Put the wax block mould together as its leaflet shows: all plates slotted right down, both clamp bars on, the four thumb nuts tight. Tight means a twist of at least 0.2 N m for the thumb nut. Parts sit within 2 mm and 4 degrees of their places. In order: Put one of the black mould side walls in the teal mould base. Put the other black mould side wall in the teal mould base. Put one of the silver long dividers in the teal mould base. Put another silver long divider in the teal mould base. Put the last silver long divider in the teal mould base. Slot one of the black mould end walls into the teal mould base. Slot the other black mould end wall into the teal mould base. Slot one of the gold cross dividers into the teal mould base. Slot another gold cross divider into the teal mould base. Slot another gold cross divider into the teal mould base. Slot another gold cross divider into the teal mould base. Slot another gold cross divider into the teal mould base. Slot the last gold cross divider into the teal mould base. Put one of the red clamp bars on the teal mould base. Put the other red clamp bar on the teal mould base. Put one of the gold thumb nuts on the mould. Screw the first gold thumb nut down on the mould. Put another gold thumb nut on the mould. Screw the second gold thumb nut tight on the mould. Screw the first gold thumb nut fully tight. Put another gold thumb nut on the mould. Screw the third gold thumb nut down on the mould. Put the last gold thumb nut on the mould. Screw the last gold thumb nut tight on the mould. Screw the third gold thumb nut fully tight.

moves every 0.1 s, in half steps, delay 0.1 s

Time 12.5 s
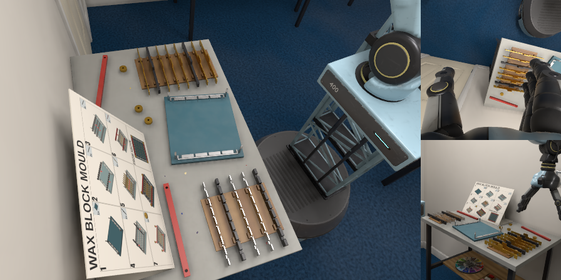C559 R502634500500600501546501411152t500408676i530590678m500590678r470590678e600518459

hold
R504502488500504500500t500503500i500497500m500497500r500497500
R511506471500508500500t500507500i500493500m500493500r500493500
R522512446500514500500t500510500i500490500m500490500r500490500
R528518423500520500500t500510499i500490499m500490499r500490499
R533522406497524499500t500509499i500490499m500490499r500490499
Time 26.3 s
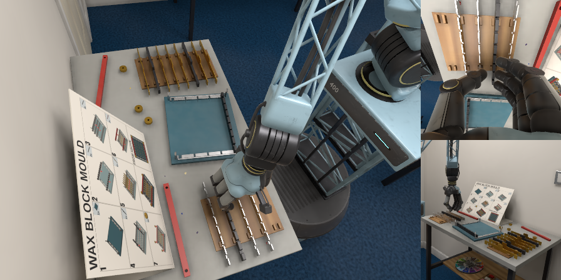C559 R536679314492600498405492471015t500480675i530518678m500518678r470518678e570517378

R500526468
R499524490
R500518500
R501512502
hold
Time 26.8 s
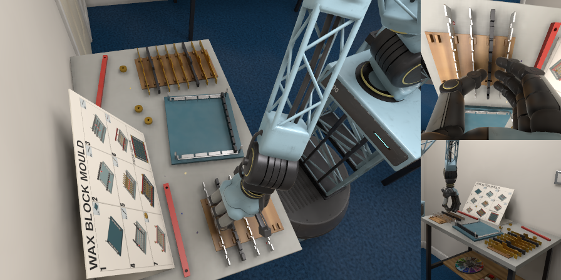C559 R536685306492600497405492469015t500480675i530518678m500518678r470518678e565522370

R500502500
hold
hold
hold
R500514500
R501528502
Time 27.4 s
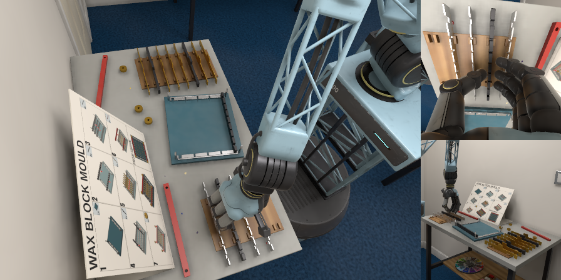C559 R536686306492600497405491469015t500480675i530518678m500518678r470518678e565522370

R500534500
R500530500
R501522502
R498514501501502502500
hold
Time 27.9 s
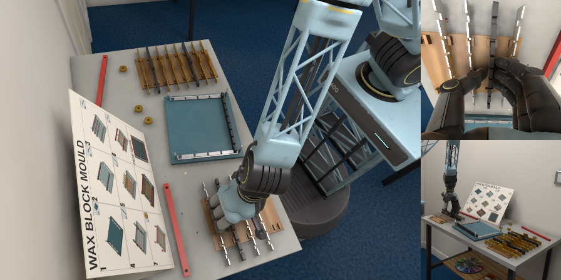C559 R536693306492600497405492469015t500480675i530518678m500518678r470518678e562526365

R500504500
hold
Rt500499501
Rt500499501
hold
Rt500500501i500499500m500498500r500498500
Rt500504501i500496500m500495500r500495500
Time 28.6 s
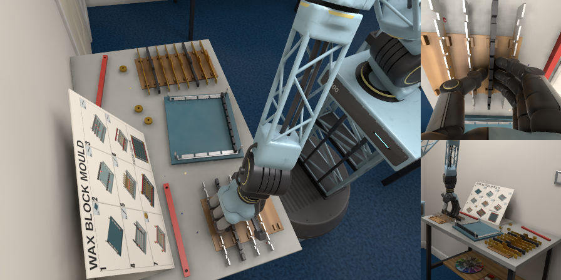C559 R536694306491600498405491470014t500480675i530518678m500518678r470518678e562526364

Rm500495500
Rt500505500i500496500m500495500r500495500
Rt500505500i500495500m500495500r500495500
Rt500502500m500499500r500495500
Rt500500499i500499500r500500499
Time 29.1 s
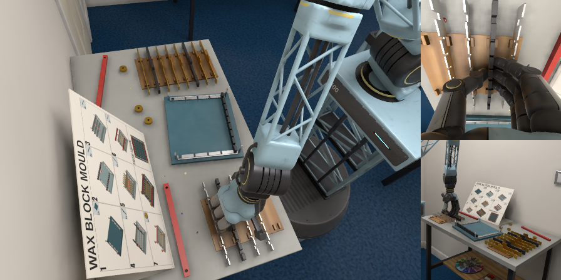C559 R536694306492600498405491470005t500484676i530513678m500512679r470512679e562526364

Rt500509497i500497499m500494498r500495498
R500500500t500517493i500493497m500490496r500491496
R500484500t500523489i500489495m500487494r500487495
R501460502e510480530
R499434504i500489495m500487494e521468548
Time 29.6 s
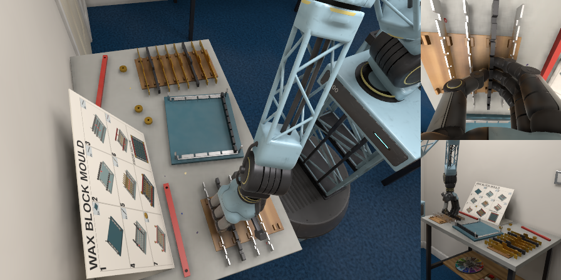C559 R536692306491600498405491470002t500486675i530512678m500511678r470511678e563526365

R492422513m500487495e529462553
R474442543
R456470574501504497500
R446492595501506497500
R441498600500506500500e492498570
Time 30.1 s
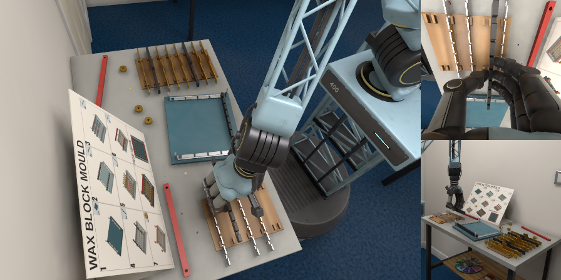C559 R529678317491600498405491472002t500486675i530512678m500511678r470511678e568518379

R444498602500506500500
R442500602500506500500
R441500600500506500500
R443500600502506499500e494508568
R441500600502506499500
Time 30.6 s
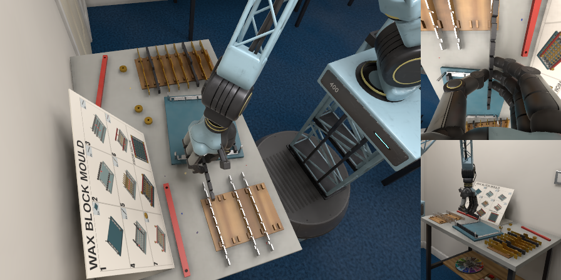C559 R514678344492600498403491477002t500486675i530512678m500511678r470511678e567517397

R443500600500506500500
R443500600501506502500
R445500599501506502500e496514561
R450504587500506500500e492518558
R458512574500506500500e490520544
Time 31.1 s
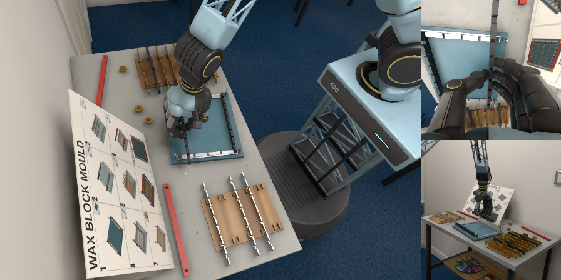C559 R499678371491600499402491482002t500486675i530512678m500511678r470511678e566521415

R473528545e482524521
R488542521e473524503
R496542506e474522492
R500532500e482516489
R502520499e489510491
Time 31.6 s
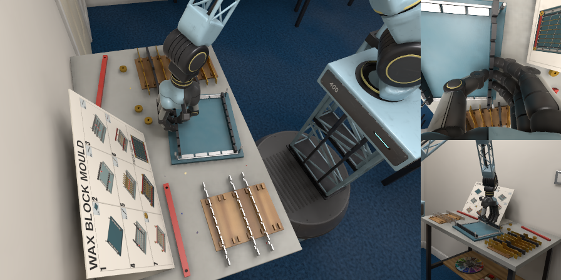C559 R494687380492600499402492484002t500486675i530512678m500511678r470511678e560527421

R502510499
R500506500
hold
hold
hold
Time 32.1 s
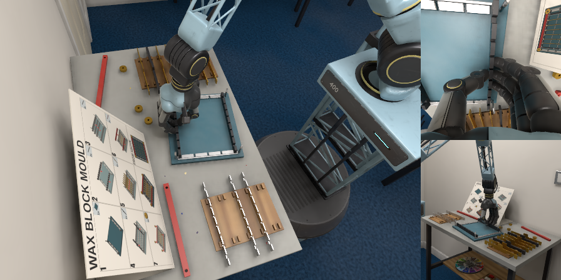C559 R494690380492600499402492484002t500486675i530512678m500511678r470511678e558529420

R500504500500498500500
R500510500500496500500
R500512500
R500510500
R502506499
hold
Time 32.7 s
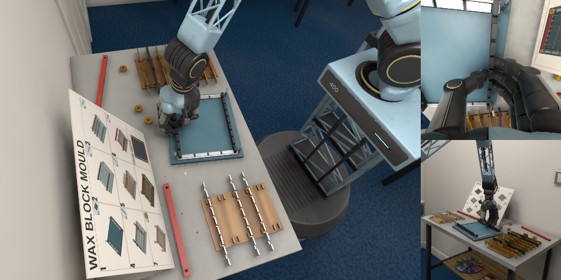C559 R494692380492600499402492482002t500486675i530512678m500511678r470511678e557530420

hold
R500502500t500516493i500491496m500490496r500491496
Rt500505498i500497499m500497499r500497499
Rt500499500i500501500m500501500r500501500
hold
Rt500499500i500501500m500501500r500501500
Rt500499500
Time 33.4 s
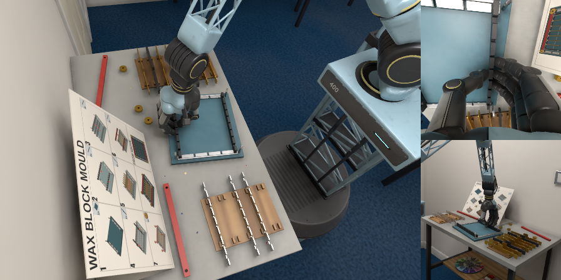C559 R494692380491600499402491482005t500485675i530514678m500513679r470513678e557530420

Rt500497500i500503500m500503500r500503500
Rt500494500i500505499m500506499r500506499
Rt500492501i500504500r500505500
Rt500492501m500503500
Rt500493501
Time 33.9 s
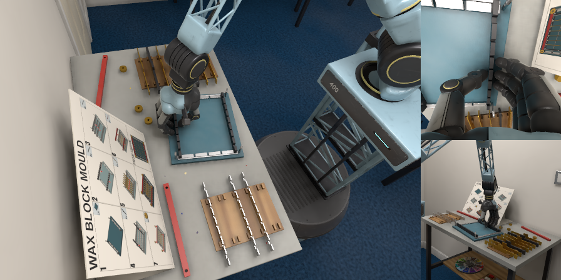C559 R494692380492600499402492482014t500481675i530518678m500518678r470518678e557530420

Rt500494501
R500498500t500497501i500499500m500498500r500498500
R500482500t500502501i500498500m500497500
R501462497
R507442485t500504500
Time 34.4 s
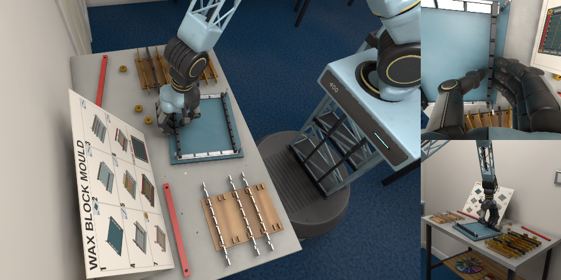C559 R494690380492600499402492482016t500478676i530517678m500517678r470517678e558529420

R514436468500498500500t500501500i500499500m500498500r500498500e536464494
R527456436500496500500t500504498i500497499m500497499r500497499e523472473
R538482409500496500500t500499500i500501500m500500499r500499500e506484451
R544498394500496500500t500501500i500500501m500501500r500501500
R544500394500494500500
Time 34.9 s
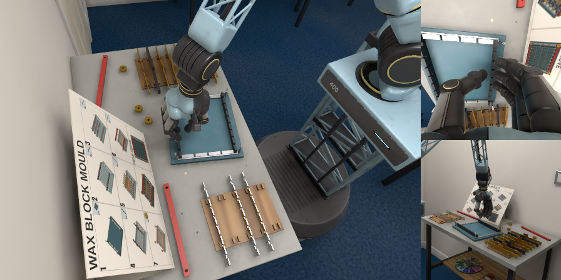C559 R501679364491600499402491480011t500481675i530516678m500515677r470515678e564522414

R545500396500494500500t500501501
R542500395500496500500i500500499e496498438
R544500394500496500500
R545500396500494500500
R545500396498494501500
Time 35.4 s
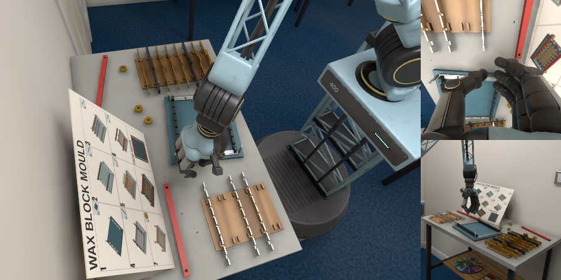C559 R512679336491600499404491475011t500482676i530516678m500516678r470516678e564520396

R544498394498494501500e499506441
R543498397
R541502403500496500500
R534512421500494500500
R523522443
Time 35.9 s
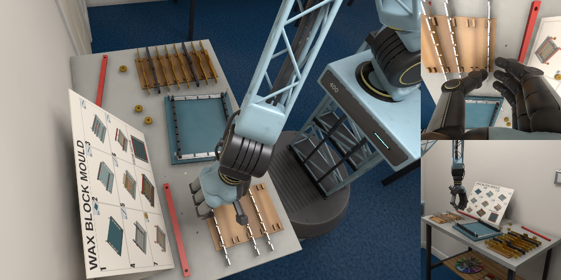C559 R524679309490600499405490471011t500482676i530516678m500516678r470516678e564521378

R511528471
R505526490
R502520499
R501512502
R500506500
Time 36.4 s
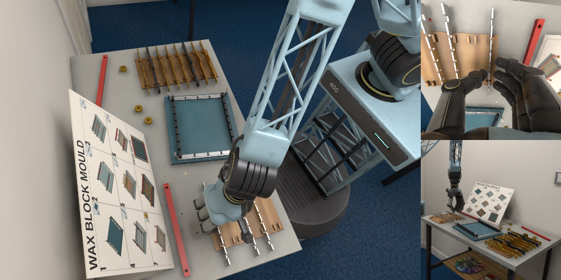C559 R526686303490600498405490470011t500482676i530516678m500516678r470516678e562525369

R500502500
hold
hold
R500514500e488510502
R500528500498500501500e484518495
R500534500e485518488
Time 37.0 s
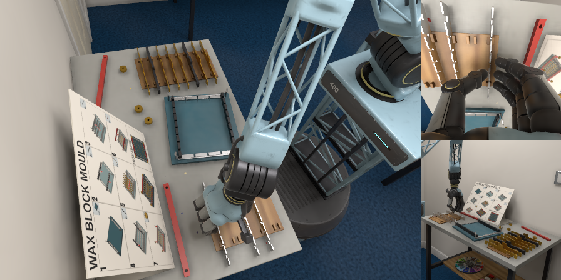C559 R526687303490599498405490470011t500482676i530516678m500516678r470516678e560527369

R502528499498498501500e489514487
R500518500e492510490
R499512503e496506493
R500508500e498504494
Re499502496
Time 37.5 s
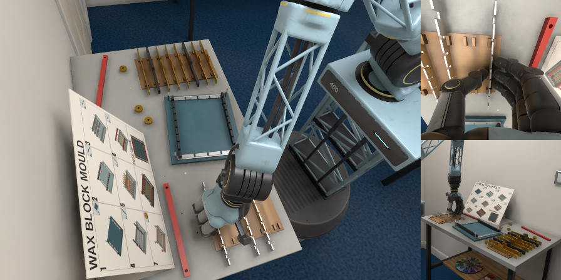C559 R526694303490599497405490469011t500482676i530516678m500516678r470516678e557530367

hold
Rt500499500
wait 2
Rt500503500i500498500m500497500r500497500
Rt500504500i500496500m500495500r500495500
Rm500495500r500495500
Rt500504500i500496500m500495500r500495500
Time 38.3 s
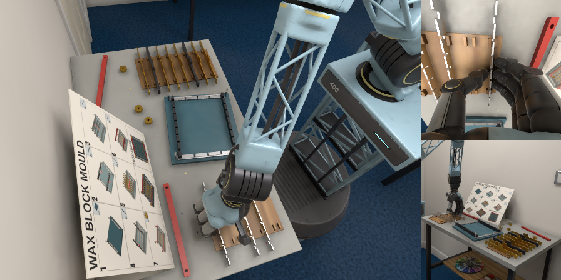C559 R526694303490599497405490469006t500484675i530515678m500514678r470514678e557530366

Rt500504501i500496501m500495500r500495500
Rt500501501i500496501
Rt500498500i500495500m500500499r500499500
R498500501t500508497i500496498m500495498r500495498
R500484500t500516492i500493496m500491496r500491496
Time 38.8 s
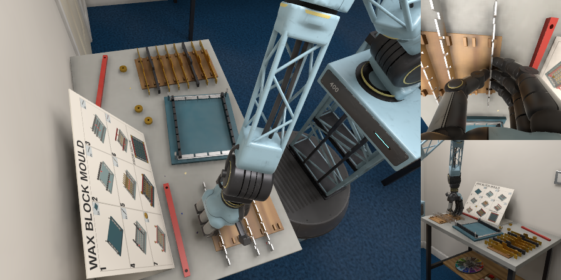C559 R526694303490599497405490469000t500486676i530510679m500510679r470509679e557530366

R501462502t500523489i500490495m500488495r500488495
R499436504i500490495m500488495r500488495
R496424512
R488442544499502498500
R479470581501504497500
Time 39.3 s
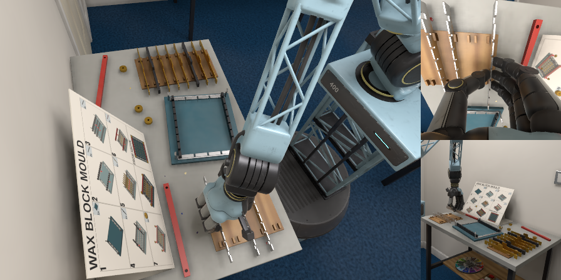C559 R526682304490599497405489469000t500488675i530509678m500509678r470508678e563523373

R473490605501506497500e508484571
R470498610500506500500e506488572
R470500610500506500500e507490570
R470500610502506499500
R473500611501506497500
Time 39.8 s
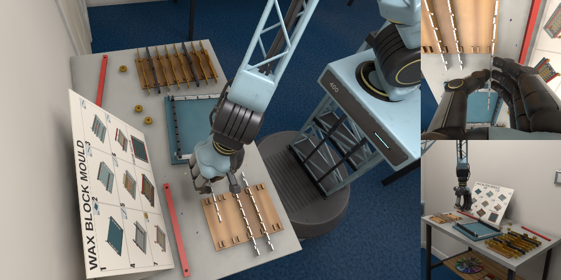C559 R519678330490599497404490474000t500488675i530509678m500509678r470508678e566518391

R473500611500506500500
R471500612500506500500e510498566
R470500610502506499500e509502569
R470500610502506499500e508502567
R473500607502506499500e511502562
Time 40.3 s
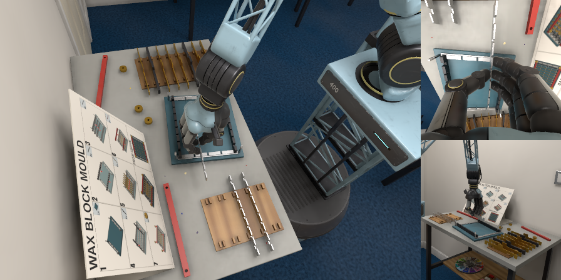C559 R511678360491600498403490479000t500488675i530509678m500509678r470508678e569517409

R477506593502506499500
R479514575
R486530545
R495542521
R499542504
